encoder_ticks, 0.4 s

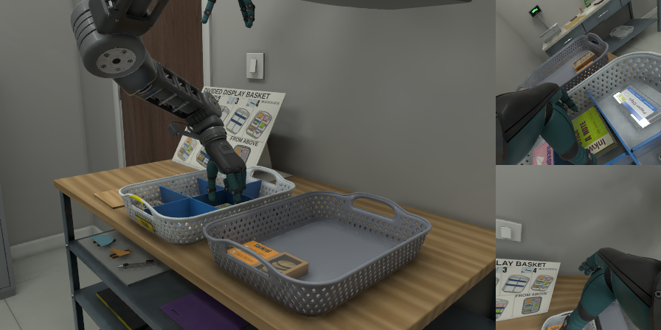R joints 122 12 -129 77 -59 104 -7, 543 -148 463, 9 2 -100, -54 -84 -7, 96, tips 15 -12 123, 21 106 124, 4 106 125, -13 107 122. L joints 51 14 -94 72 89 -85 -122, 332 31 50, 0 1 -100, 100 -1 0, 55, tips 15 1 124, 15 -95 126, 6 -43 74, -10 -40 66. Torso joints 591. Base. Camera -386 589 367, 73 -64 -25, -66 -75 0
3434,2183,584,2930,1379,3226,1965,96,15,-12,123,21,106,124,4,106,125,-13,107,122,2624,2204,976,2865,3061,1079,662,55,15,1,124,15,-95,126,6,-43,74,-10,-40,66,591,0,0,2048

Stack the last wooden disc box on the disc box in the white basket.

3435,2182,584,2929,1379,3227,1965,96,15,-12,123,21,106,124,4,106,125,-13,107,122,2638,2318,969,3110,3056,1078,792,53,15,-2,125,15,-92,126,6,-44,74,-10,-40,65,590,0,0,2048
